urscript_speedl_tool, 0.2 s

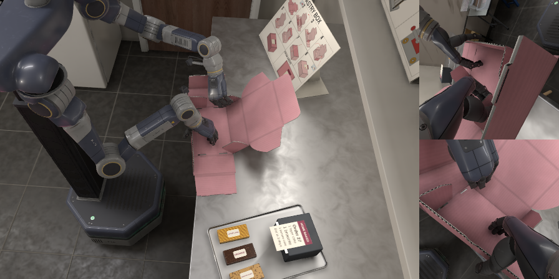R -20 1100 750, -29 96 4, 94 27 20, 80, tips 15 -2 124, 21 96 125, 4 90 125, -13 98 121, -28 97 106. L 79 1081 905, 47 87 11, 21 -24 95, 0, tips 14 -38 124, 21 -55 125, 4 -50 124, -13 -48 122, -28 -50 110. Base. Camera 1130, 2 83 56, 100 -2 0

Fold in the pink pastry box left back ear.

speedl(in_tool([0.000, 0.000, 0.000, 0.00, 0.00, 0.00]), a=5) # right
rq_move(29) # right
set_thumb([0.000, 0.000, 0.000]) # right
set_index([0.000, 0.000, 0.000]) # right
set_middle([-0.001, 0.011, 0.000]) # right
set_ring([0.000, 0.000, 0.000]) # right
set_little([0.000, 0.000, 0.000]) # right
speedl(in_tool([0.004, -0.004, 0.001, 0.00, 0.00, 0.00]), a=5) # left
rq_move(255) # left
set_thumb([0.006, -0.001, 0.000]) # left
set_index([0.000, 0.000, 0.000]) # left
set_middle([0.000, 0.008, -0.005]) # left
set_ring([0.000, 0.000, 0.000]) # left
set_little([0.000, 0.000, 0.000]) # left
set_base([0.000, 0.000, 0.00])
